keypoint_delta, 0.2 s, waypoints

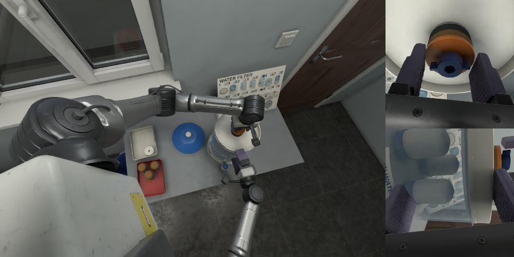R 208 764 158, -24 17 96, -4 -98 17, 94. L 210 684 272, 0 100 1, -100 0 -6, 54. Base. Head 60 69. Camera 1820, 0 93 36, 100 0 0

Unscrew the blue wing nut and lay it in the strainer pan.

R499503498502503498500504502 L499501501508499536493499461 B500500500 E499500
